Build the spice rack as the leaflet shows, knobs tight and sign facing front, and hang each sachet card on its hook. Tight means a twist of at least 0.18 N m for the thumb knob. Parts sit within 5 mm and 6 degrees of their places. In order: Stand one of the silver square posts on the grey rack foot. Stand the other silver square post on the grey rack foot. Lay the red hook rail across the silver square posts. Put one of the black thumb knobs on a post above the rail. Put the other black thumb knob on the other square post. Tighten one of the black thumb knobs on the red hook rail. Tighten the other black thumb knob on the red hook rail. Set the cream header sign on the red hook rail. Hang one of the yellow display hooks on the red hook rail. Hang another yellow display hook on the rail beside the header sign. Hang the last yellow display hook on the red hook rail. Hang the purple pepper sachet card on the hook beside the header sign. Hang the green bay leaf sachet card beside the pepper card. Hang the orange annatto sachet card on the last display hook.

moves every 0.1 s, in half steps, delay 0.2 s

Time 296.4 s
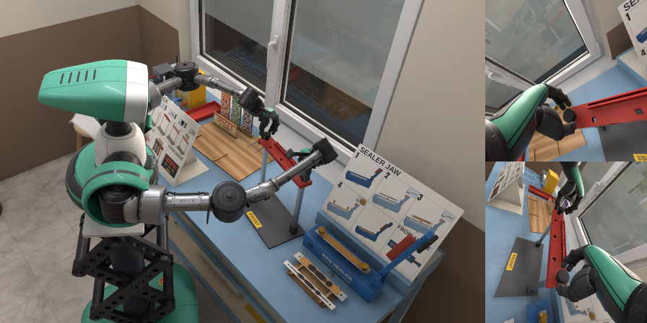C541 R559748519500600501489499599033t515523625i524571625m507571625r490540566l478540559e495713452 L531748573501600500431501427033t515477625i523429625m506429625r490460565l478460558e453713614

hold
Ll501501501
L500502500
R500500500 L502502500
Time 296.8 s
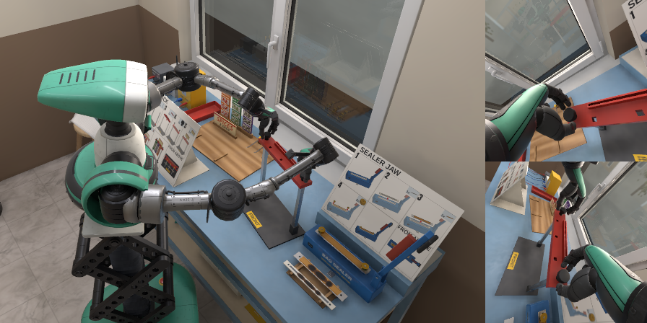C541 R559748519500600500489500599033t515523625i524571625m507571625r490540566l479539560e495713452 L531748572501600501432501427033t515477625i523429625m506429625r490459566l478460559e453713614

R500500500
L500500500
hold
hold
R500500500500506500500t500505500i499496500m500496500 L500500500498506500500t500495500i500505500m500504500
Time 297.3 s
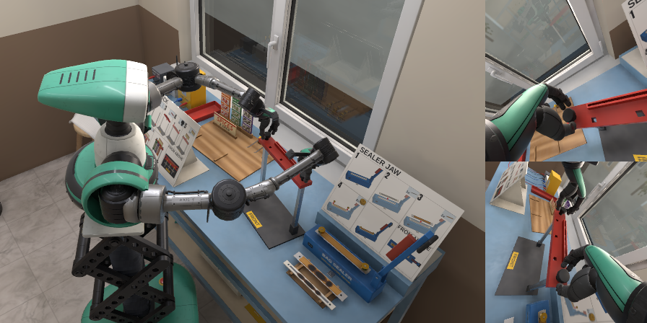C541 R559748519500600500490500599033t515523625i524571625m507571625r490540566l479539560e495713452 L531748572500600501432501427033t515477625i523429625m506429625r490460566l479461560e453713614

R500500500500512500500t500506500 L500498500498512500500t500494500
R500500500500514500500i500496500m500496500 L498498500500514500500i500505500m500504500
R500498500500520500500t500505500i500496500m500496500 L498498500500520500500t500495500i500505500m500505500
R500498498500552500500t500500499i500501500m500495500e497506432 L500500500500552500500t500500499i500501500
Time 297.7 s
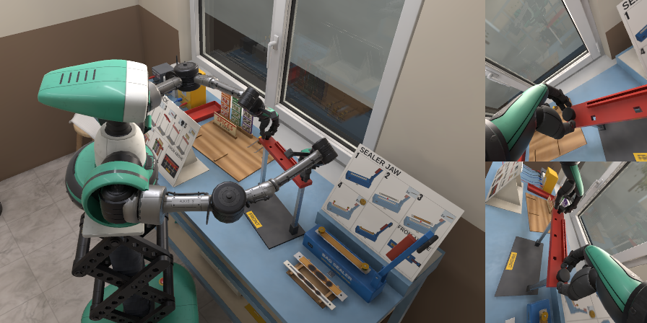C541 R559748519500600500496500600026t515527625i524568625m507568625r490540566l479539560e495714449 L531748572500600500427500432026t515473625i524433626m506432625r490460566l479461560e452714615

R500498498500588498500t501504499i500499500m500499500 L500500500500588500500t500496499i500502499m500501500
R498498500500606500500t502511497i499496499m499497498r500501498l500501498 L498500502500606500500t500489497i499505499m500502499r500500498l500500498e432502543
R496496502502606500500t502517496i499492498m499496498r500500497l500500497 L498498500498608498500t500481495i499508498m500504498r500500497
R498498502502608500500t503518495i499491497m499494497l501500497e497486482 L498498502498608498500t500481494i499509497m500506497l501500497
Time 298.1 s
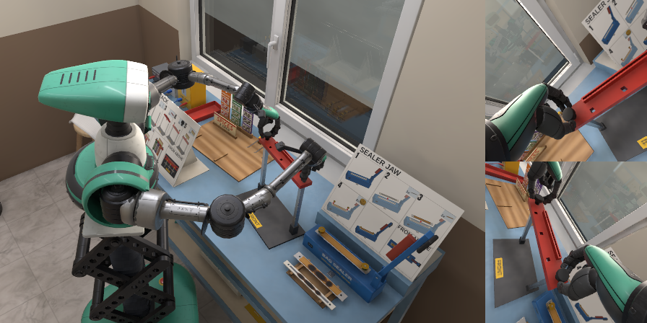C541 R560748518500600499546501589024t514528624i524568625m506565625r490540566l479539560e494714435 L531749572499600501403499476024t516473624i524434626m506434625r490460566l479461559e443714621

R498498504502610498500i499490497m500494498r500500497l501500497 L500498502498610498500t501482495i499510497m500507497r500500497l501499497
R500498504500612500500r500500497 L502498500498612498500r500500497
R500496502500612500500t505516495m500494498l500500498 L502496500498612498500r500500497l500500498
R500498502498612500500r500500497l500500498 L500496498498614498500r500500497l500500498e549508474
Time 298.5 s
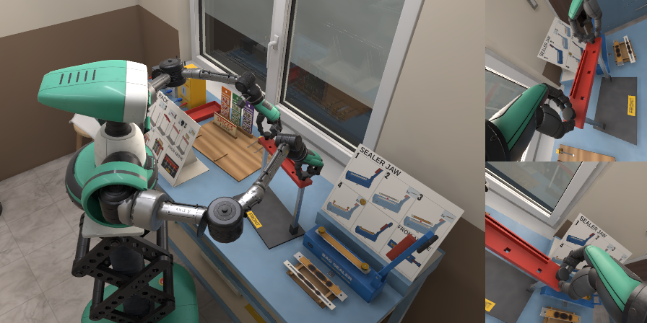C541 R559748518500600501594500533021t513530624i524567625m506565624r490540562l479539556e494711435 L531749573500600501413499550022t515472624i524434625m507435625r490460562l479460556e438716624

R500498502498614500500e503478600 L500496498496616498500
R500496500498616500500i498489497r500500497l500501498 L500496498498616500500r500500497l500499498
R500498500498616500500 L500496498498614500500
R498498500498594500500e479492619 L500496496498594500500
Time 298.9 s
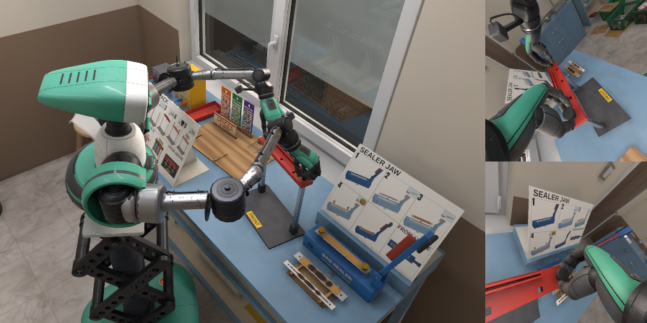C541 R559748519500600501590500456021t514530624i525567625m506564624r491540559l479540554e495707454 L531749573501600501475499597022t516471624i524434626m507435625r490460559l479460553e449718616

R496498500498552500500t505517495r499501498l500501498 L500496496498552500500r499499498l500499498
hold
Lt501485496m499506498
Rr500502499l500501499 Lt500488497i499508498m500505499r500498499
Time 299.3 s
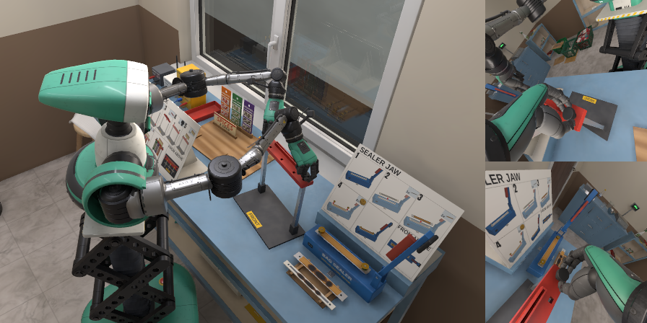C541 R559748519501600501563500423021t514529624i524567625m506564624r490541557l479541551e492706469 L531749573501600499517500599022t516471624i524434626m507435625r490459557l478459551e459717608

Rt504512497i498492498m500498499
hold
R500496500r500501500 L498494500
hold
hold
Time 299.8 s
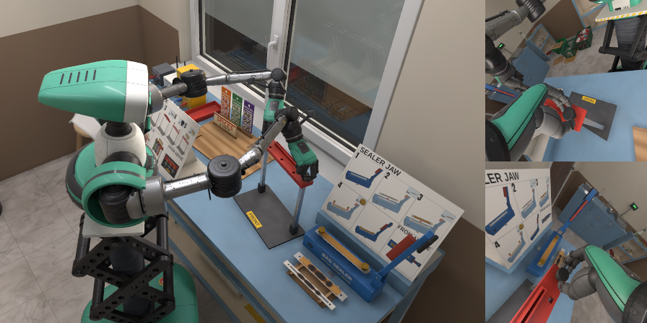C541 R559748519501600500563500423022t514529624i524567625m506564624r490542556l478542551e492706469 L531749572500600500517500599022t516472624i524434626m507434625r490457556l478459551e459717608

R498496498t504513497i498491498
Rt505515496i498490497m500496499
Rt504513497i499491498 Lt501490497i499506498m499504498
R500496500500496500500t501505499i500496499m500499500 L498498500500496500500t500496499i499502499m500502499
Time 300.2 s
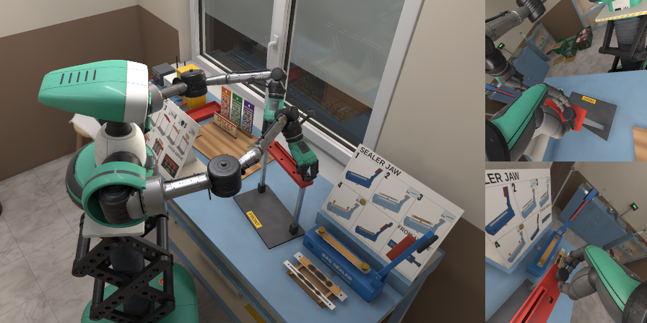C541 R559748519500600500563500423022t514529624i523568625m506564624r490543556l478542551e492706469 L531749573500600500517500599022t515472624i524434626m507434625r490457556l478459551e459717608

R500496500500486500500t499499500i501500500m500501500 L498496500500486500500t500501500i500499500m500499500
R500496500500450500500t499499500i500501500m500502500 L498498500502450500500t500501500i500499500
R500498500500410500500t499498500i500502500m500503500 L500498500502410502500t500502500i500498500m500498500e427500561
R498498498500386500500t500498500i500503500m500503500 L498500500500386502500t500502500i500497500m500497500
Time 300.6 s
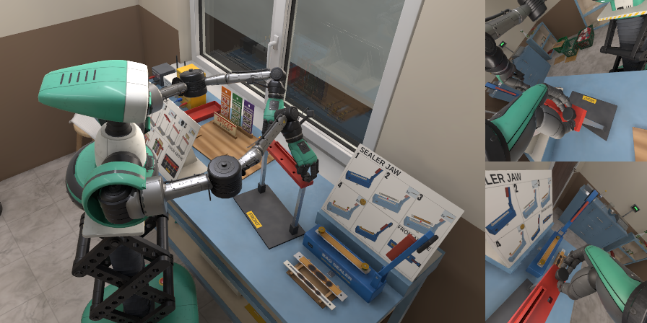C541 R560748519500600500569500428024t514528625i524568626m506565625r490543556l478542551e494706464 L531748572500600500509500600025t515473625i524433626m507434625r490457556l478459551e456718611

R498500498500382500500t500497500i500503500m500503500e502508380 L498500500498380500500t500504500i500496500m500495500
R498500498500384500500i500501500 L498502500500384500500m500497500r500501502l500501501
R500500498502388500500t500497500m500502500r500498503l500499501 L500500500500388500500r500501504l500501503
R502500498502390500500t501498500r500498506l501498505 L500502500500390500500l501503504
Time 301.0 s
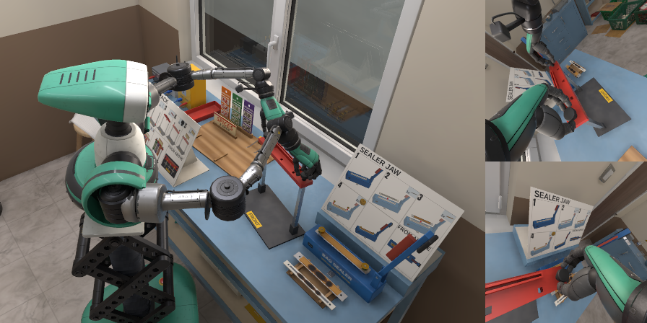C541 R559748519500600499600500496030t514525625i524571626m506568625r490543556l478542551e495708441 L531748573500600501437499578031t515476624i524430626m507430626r490457556l478459551e440716622

R502502498502392500500r500499505l500498504e494522462 L500502500500390498500i499500500r500501506l501501505
R500502500502392500500m501501501r500500503l501499506 L500500500500390498500
R502500500502392500500r500500502l500499504 L500500500502392500500r500500504l500500503
R500500500502394502500r500500502l501499504 L500500500502394500500r500500502
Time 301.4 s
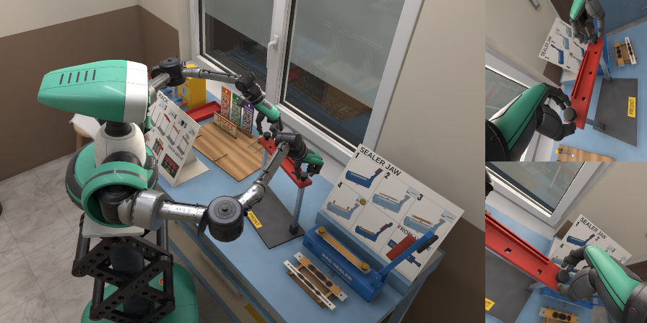C541 R559748519500600499575500567032t515523625i524571626m506570625r490541561l478540555e494712433 L531748573500600500401500512034t515478624i524429626m507429625r490459562l479461556e438714623

R502500500502400502500r500500502l500500502 L502500500502400500500r500500502l500500502e562488461
R500502502502408500500r500500502 L500500500502408502500
R498502502502432500500r500500502l500500501 L500498500502432502500l500500502
R496500502500466500500 L498502500502466502500r500501501
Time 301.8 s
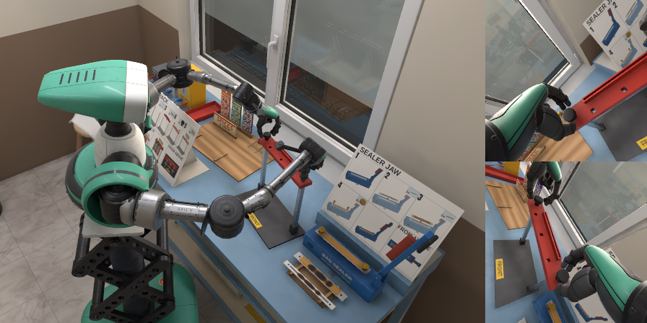C541 R560747518500600500512500599033t515523625i524571626m507571626r490541564l479539559e495714446 L531748573501600499417501444034t515478624i523429625m507429625r490459565l478461558e450712616

Rr500499501 L498500500
Rr500499501
hold
hold
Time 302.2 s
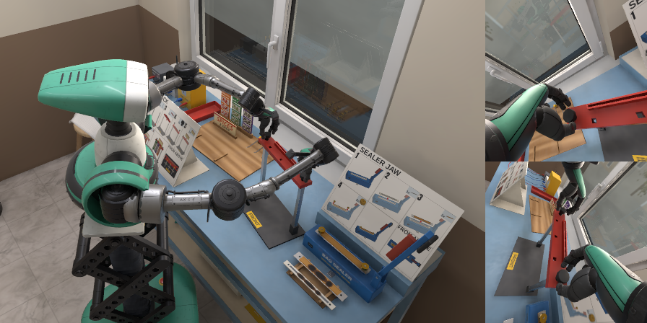C541 R559747519500600500490500599033t515523625i524571626m507571626r490540565l479539560e495713452 L531748573501600500432500427034t515478624i523429625m507429625r490460566l478461560e453712614

hold
R502502498 L500502500
hold
L498502500
hold
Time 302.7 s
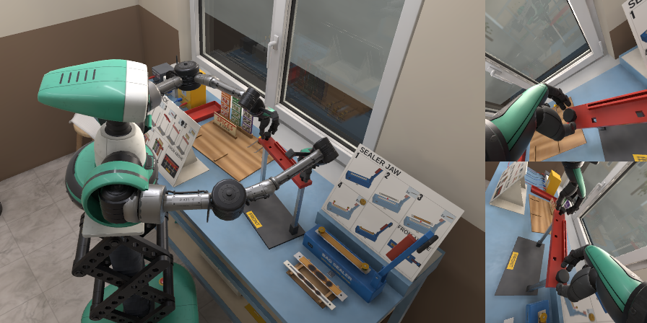C541 R560748519500600500490500599033t515523625i524571626m507571626r490540566l479539560e495713452 L531748573500600500432500427034t515478624i523429625m507429625r490460566l478461560e453712614

hold
R498498502500506500500t500504500i500496500m500496500 L500500500500506500500t500496500i500504500m500504500
R500498500500512500500t500505500i500494500m500494500 L500500500500512500500t500495500i500505500m500505500
R500500498500514500500t500505500 L500498500500514500500t500495500i500505500m500505500
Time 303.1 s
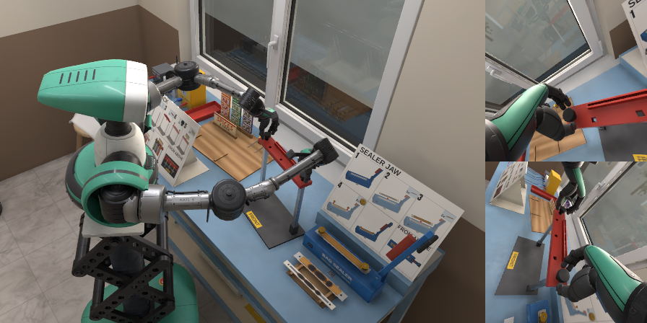C541 R559748519500600500491500600032t515523625i524570626m507570626r490540566l479539560e495713452 L531749573500600500431500428033t515477624i523429626m507430625r490460566l478461560e453712614

R500500500500520500500t500505500i500494500m500494500 L500498500500520500500t500495500i500506500m500506500
R500500500500552500500t500504499i499497499m500497499 L500500500500552500500t500500499i500501500m500506500
R500498500500584500500t502513496i499494498m499494497r500501498l500501498e494504414 L500500500500584500500t500495499i500503499m500502499
R498498498502580498500t503522493i498491497m499491496r500500497l501500497 L498498502500580498500t500486496i499506498m500504497r500499498l501500498e442500539
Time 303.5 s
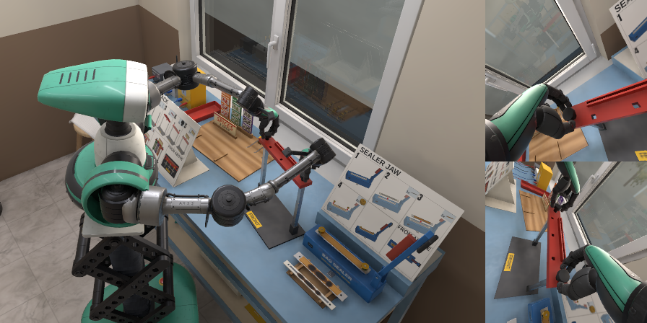C541 R560748519500600500511500599024t514526625i524565626m507565626r490540566l479539560e495715444 L531749572500600500418500443024t515474625i524434626m507436626r490460566l478461560e449713617

R498498500502556500500t504524492i498490497m499490496 L498498500498556498500t501477493i499510497m499506496r500500497
R500498502502540500500i498488497m500489496r500500497l501501497 L500498500498540498500t501476492i498512496m499508496l501499497
R502498502500536500500r500500497l501500497 L502498500500536500500r500500497l501500497
R500498500500534500500 L500496500500536500500i498513496r500500497
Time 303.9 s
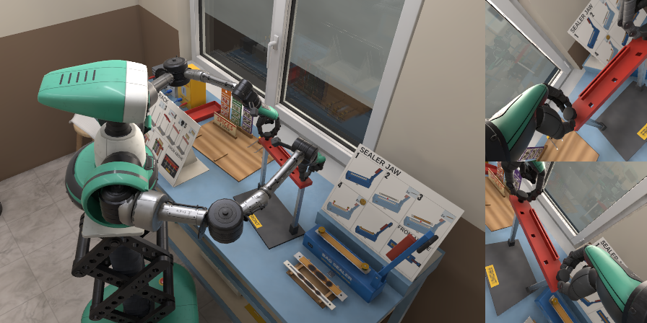C541 R559748519500600500553499585022t514528624i524565625m506564625r490540563l479539557e494714434 L531749573500600500401500484021t515472624i524434625m506436624r490460564l479461558e441713622

R498498498500534500500r500500497l500500498 L500496500500536498500m500508497r500500497l500500498
R498498500500546500500 L500498500498546498500r500500497l500500498
R498498500500574500500i498488496r500501497l500500498e502492510 L498498500498574500500
R498498502500598502500 L498498500500598500500t501479493r500499497l500499498
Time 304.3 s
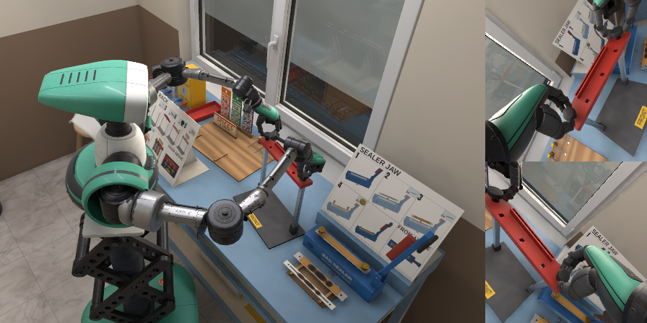C541 R559748519500600500574500568022t514528624i524565626m506564625r491540559l479540554e494713432 L531749573500600500401500511021t515471624i523434625m506437624r490460560l479461555e438714624

R498498502500610500500l500501498 L500496500500610498500
R500498502498612500500r499501499 L500496500498612498500
R500498500498614500500e504476594 L500496500498614500500r499499498l500499498e560510465
R500498500500616500500 L500498498500616500500
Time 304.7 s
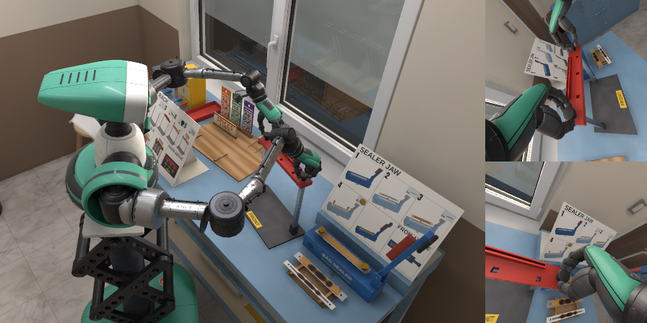C541 R559748519500600501600500502021t514528624i524565626m506564625r491541557l479540552e495710441 L531749573500600501433500574021t515471624i523434625m506437624r490459558l479460553e441717622

R498498500498616500500r500501499l500501499e488480625 L500496498500616498500
R496498500498606502500 L498496498498608498500r500498499l500499499
R494498500498570502500 L498496498500570500500
hold
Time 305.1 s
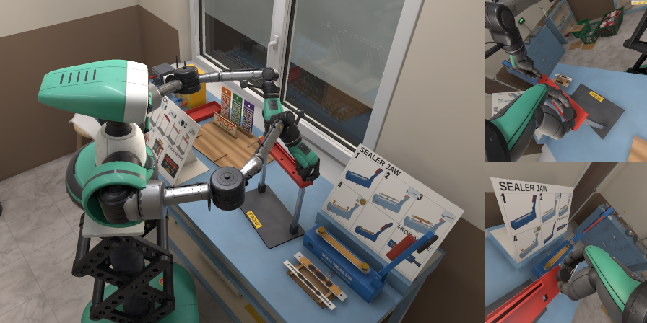C541 R560748519501600501573500431022t514528624i524565626m506564625r490542556l478541551e493707464 L532749573501600499505501600021t515471624i523434625m506437625r490458556l478459551e456717611

hold
hold
hold
L498498500500502500500
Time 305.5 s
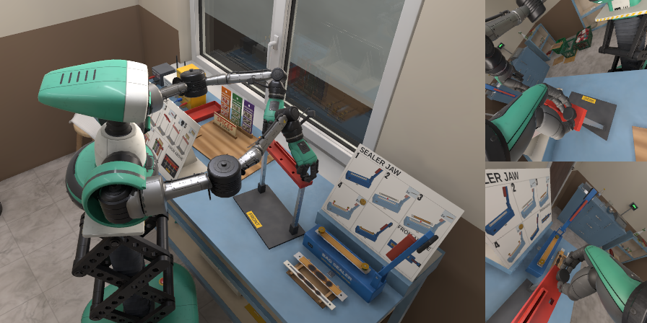C541 R559748519500600500563500423022t515528624i524565626m506564625r490542556l478542551e492707469 L531749573500600500517500599021t515471624i523434625m506436625r490457556l478458551e459717608

hold
R498496500 L498498498500500500500
hold
hold
hold
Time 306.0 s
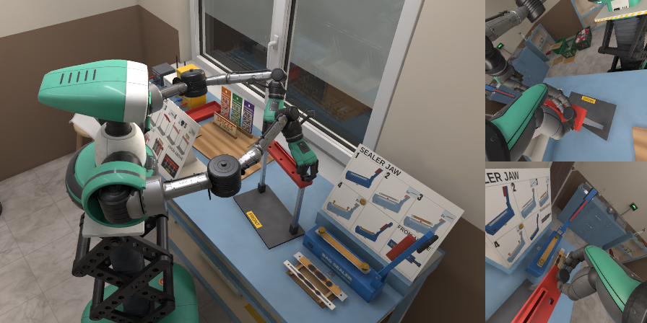C541 R559748519500600500563500423022t515528624i524565626m506564625r490542556l478542551e492707469 L531749573500600500517500599021t515471624i523434625m506437625r490457556l478458551e459717608

R498498500500494500500t502512497i499494498m500495498 L498498500500494500500t500489497i499507498m500504498
R498496500500482500500t501500500i500499500m500499500 L498498500500482500500t500501500i500501500m500501500
R500496498500446500500t500499500i500501500m500501500 L498498500500444500500i500499500m500499500e458502542
R500496498502408500500t499499500i500501500m500502500 L500496502500406500500t501501500i500498500m500498500
R498498496502386500500t499499500i500502500m500503500e514502373 L496498502500386500500t501501500i500497500m500497500
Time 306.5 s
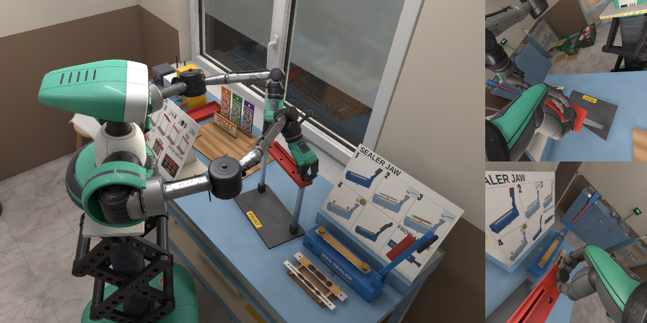C541 R560748519500600500575500434025t516526625i524566626m506565626r490542556l478542551e494707463 L532749573500600500500500600024t514474624i524433626m506436625r490457556l478458551e455717611

R498498498502382500500t499498500i500503500m500503500 L496498500500382500500t501502500i500497500m500497500
R500500498500384500500t500496500i500504500m500505500r500500503l500499503 L498500498500384500500t500503500i500497500m500497500e432482541
R500500498500388500500t500497500r500499504 L500500500500388500500i500499500
R500502498502390500500t500499500m500502500r500498508l501498506 L500502500500390500500m500498500r500502504l500502504
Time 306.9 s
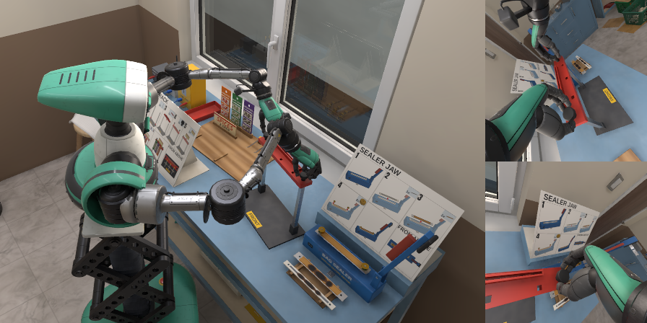C541 R559747519500600499600500508030t515524625i524569626m506569626r490542556l478541551e495708441 L531749573500600501428499570029t515475624i524430626m506432625r490457556l478458551e440716623

R502500500504390500500l500499504 L502500500500390498500m500498500l500501503
R502500498502390500500l500500503e498522490 L502500500500390498500r500502507l501502506
R502500498502392500500r500500502l500500502 L500500500500392500500r500500504
R500500500502396500500r500500502 L500500500502394500500r500500503l500500503
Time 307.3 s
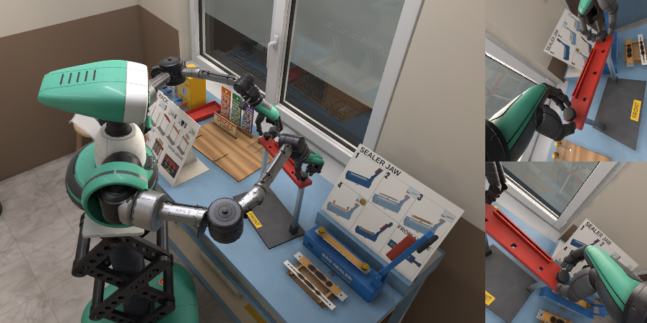C541 R559748519500600499566501575033t515523625i524571626m506571626r490540564l478540557e494714433 L531749573500600500400500501032t515477624i524429626m506430625r490459560l478460554e438713623

R500502502502402502500 L500500500502402502500r500500502l500500502
R500500502502408500500l500500501 L500500500502410502500r500500502l500500502e562490457
R498500502502436500500 L500500500502436502500r500500502l501501502
R498500502500470500500 L498500500502468500500r500500502
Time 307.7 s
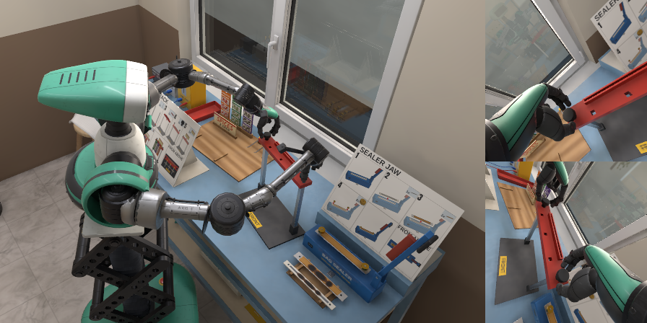C541 R560748519500600500503500600033t515523625i524571626m506571626r490540566l478540558e495715446 L531749573501600499422500437032t515477624i524429626m506430625r490459564l478460558e450712616

Rl501500501
Lr500501501
hold
R500500500500502500500t500505500i500494500m500495500 L500500500502502502500t500496500i500505500m501504500
